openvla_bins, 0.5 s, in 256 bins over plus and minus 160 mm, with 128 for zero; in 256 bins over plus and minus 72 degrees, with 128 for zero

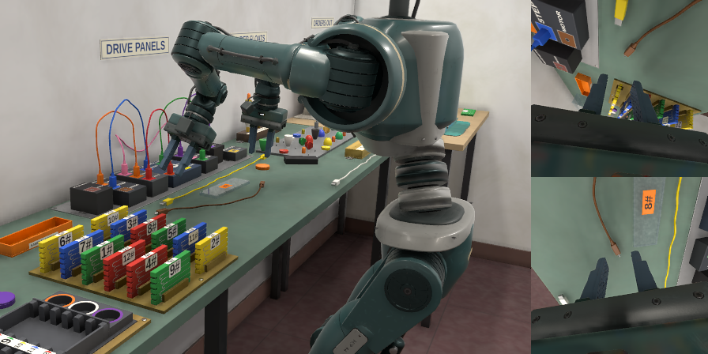R -15 -70 1603, -12 92 38, -93 -24 29, 34. L -218 -22 1405, -43 88 -20, 87 34 -37, 34. Base. Camera 1282, 4 -96 -28

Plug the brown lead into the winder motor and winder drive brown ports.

132 153 132 135 110 110 79 126 169 135 104 147 128 79 128 128 128
